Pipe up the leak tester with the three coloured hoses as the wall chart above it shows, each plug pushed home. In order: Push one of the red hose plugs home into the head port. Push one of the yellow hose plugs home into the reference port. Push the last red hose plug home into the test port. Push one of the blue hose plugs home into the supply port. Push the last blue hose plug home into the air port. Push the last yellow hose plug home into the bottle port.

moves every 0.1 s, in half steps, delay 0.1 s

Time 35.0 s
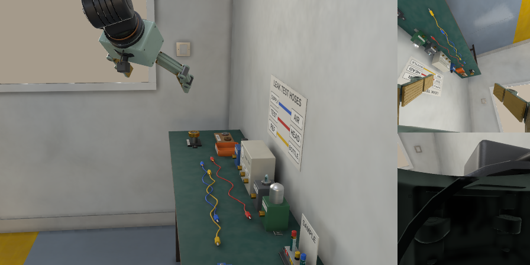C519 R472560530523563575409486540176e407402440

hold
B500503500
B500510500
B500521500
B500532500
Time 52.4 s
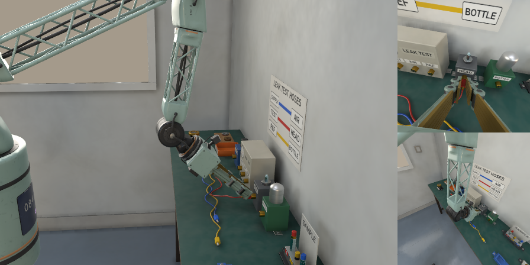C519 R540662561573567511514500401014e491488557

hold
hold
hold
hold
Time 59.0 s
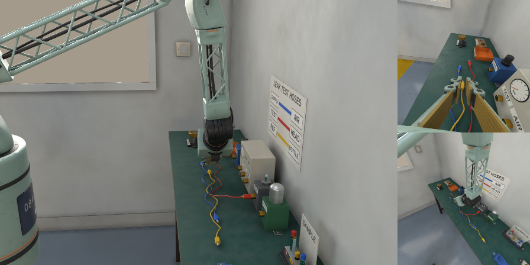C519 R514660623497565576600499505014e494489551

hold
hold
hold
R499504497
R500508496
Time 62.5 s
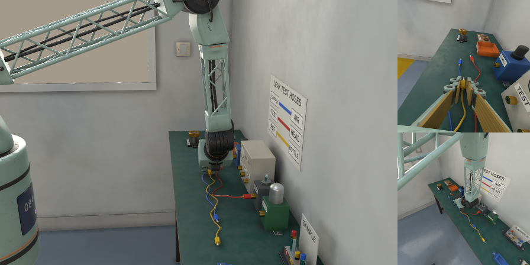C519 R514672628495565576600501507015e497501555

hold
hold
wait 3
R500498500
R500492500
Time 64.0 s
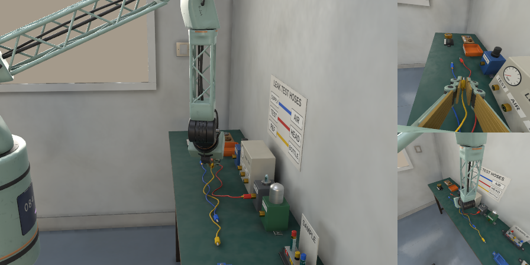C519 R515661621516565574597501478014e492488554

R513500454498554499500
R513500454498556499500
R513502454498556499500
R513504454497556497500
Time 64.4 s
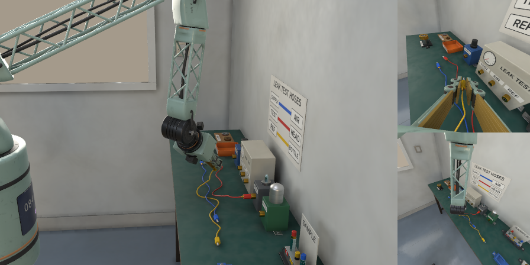C519 R518660611542565564583502444014e489487560

R515502454497556497500
R515500454497558497500
R516500457496558499500
R516502459494558498500
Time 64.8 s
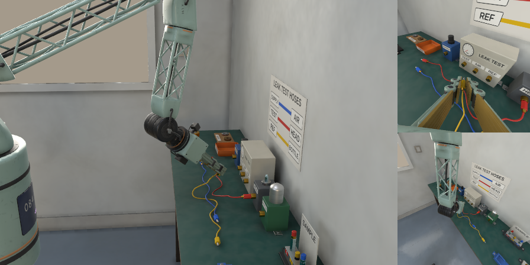C519 R521660601562565544557502418014e483488572

R519502460494556498500
R524502464496552499500
R525506473496542499500
R523510483496530499500
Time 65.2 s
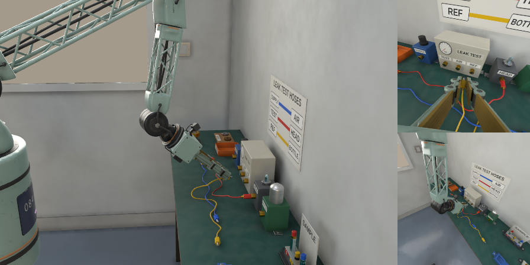C519 R525660592574565519524501403014e475488585

R519510494
R515510501498506499500
R509508504500502500500
hold
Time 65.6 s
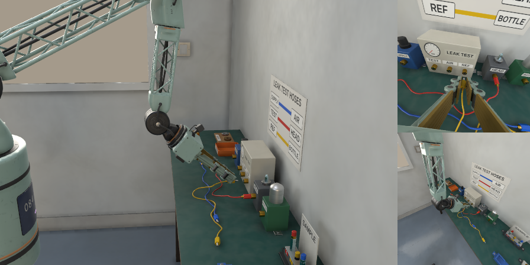C519 R529662590576565507511499401014e472489589

R502502501
hold
hold
hold
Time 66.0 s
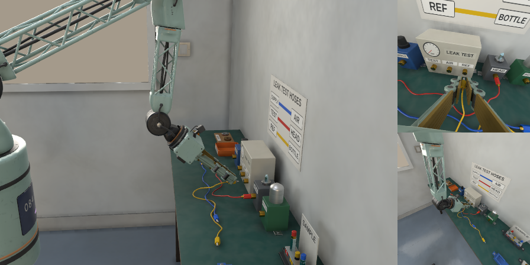C519 R530663590576565507510499401014e472490589

hold
R504500500
R508500501
R511500500
R511498500
R511498500
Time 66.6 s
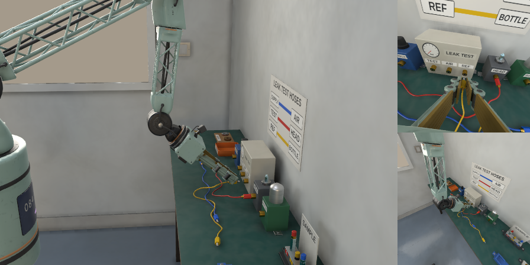C519 R531663590576565507510499401014e473490589

R513500501
R513500501
R513500501
R510498502
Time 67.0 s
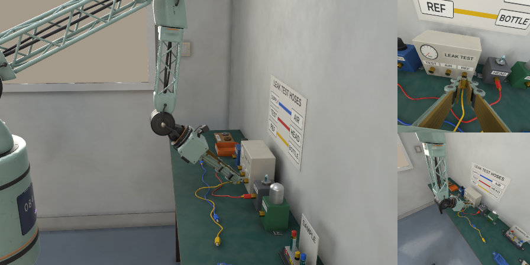C519 R534663590576565507510499401014e474490587

R512500502
R512500502
R515500501
R518500503501500498500
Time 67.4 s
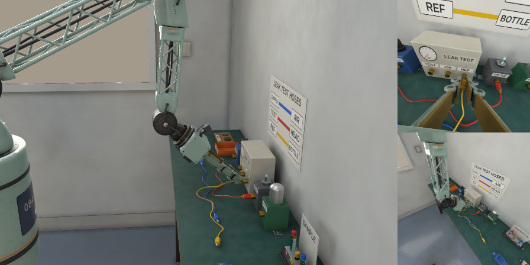C519 R535662591575565507510499401014e474489586

R523500502
R523502502
R525500503
R529502502
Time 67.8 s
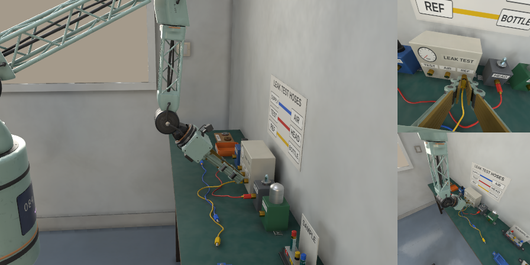C519 R536662591575566507510499401014e475488585

R533502504
R537502503
R541502505
R500502500500500500500
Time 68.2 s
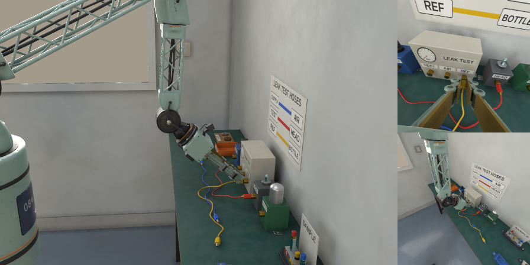C519 R537662591574567507510499401014e475488584

hold
hold
hold
hold
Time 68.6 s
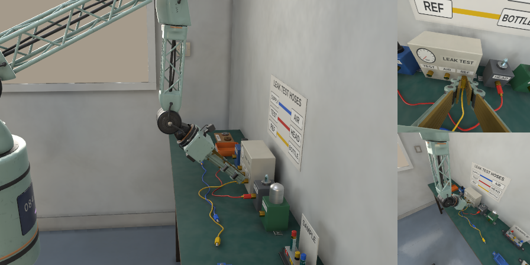C519 R538662591574566508511500401014e475488584

hold
R493500497
R488500498
hold
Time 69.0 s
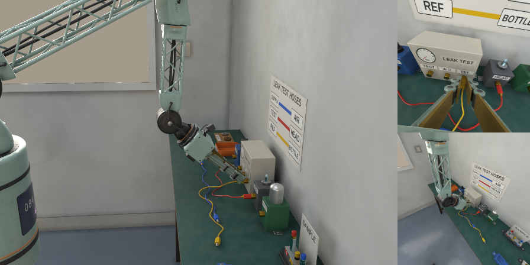C519 R538662591574566507510499401014e475488584

hold
R500498500500500500500
hold
hold
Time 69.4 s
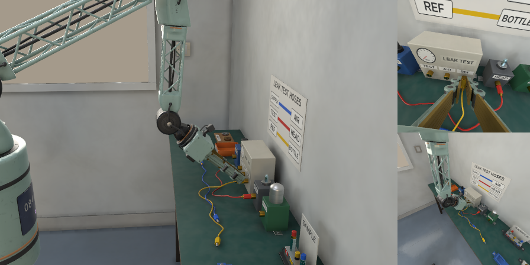C519 R538662591575566507510499401014e475489585

hold
R500500500
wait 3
R500500500500500500522
hold
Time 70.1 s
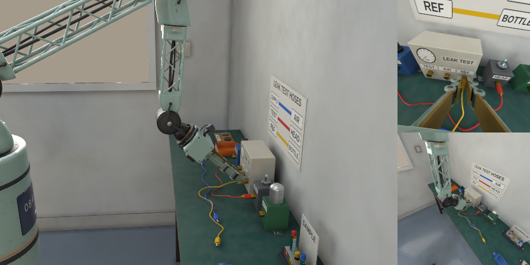C519 R538662591575566507510499401014e475488585

hold
hold
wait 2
R498500499
R492498499499500502500
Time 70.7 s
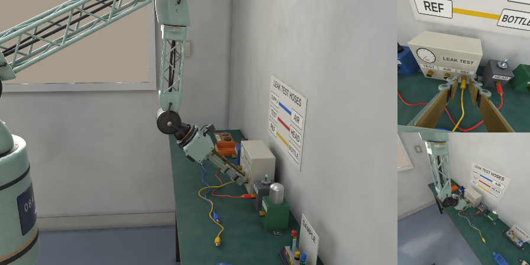C519 R538662591575566507510499401036e475488585

R485492499
R481484499499500502500
R478476500
R476470506500494500500
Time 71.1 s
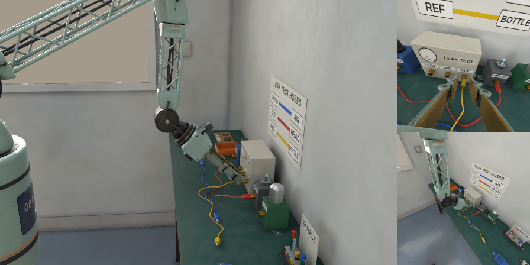C519 R535661590574567507510499401036e473486585

R475470516500488500500
R475476533500476500500
R476486551500466500500
R480496563502456501500
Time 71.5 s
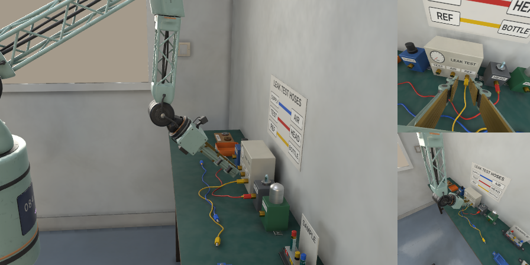C519 R530655594573567513519499402036e470480584

R486500572502450501500
R487500574502446501500
R487500574504444501500
R489500575504444501500
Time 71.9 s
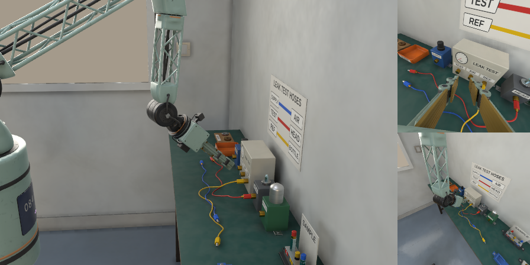C519 R526654608566567535549498413036e473480580

R489500575504444501500
R488500577506444502500
R489502575506444502500
R489502575506444502500
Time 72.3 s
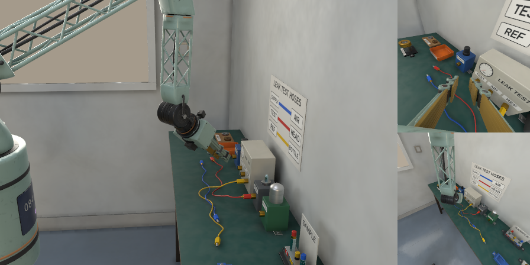C519 R523654624549566556577498436036e478480573

R488500577504444501500
R491502576504444501500
R491504576504444501500
R491510576503446503500
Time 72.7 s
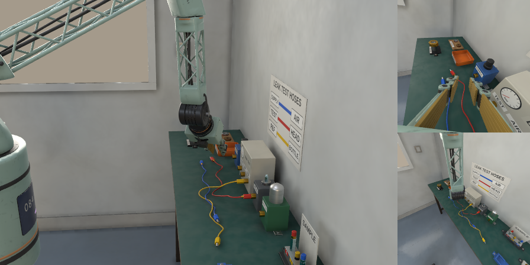C519 R521654640525566571595498468036e482482569

R491514574503448503500
R493518564504454501500
R496516550504464501500
R497510531503478499500
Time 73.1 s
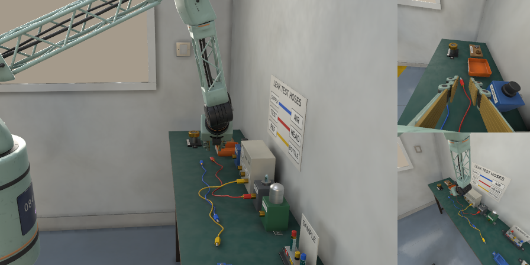C519 R519657655498565576600500503036e485491571

R498506516503488499500
hold
hold
hold
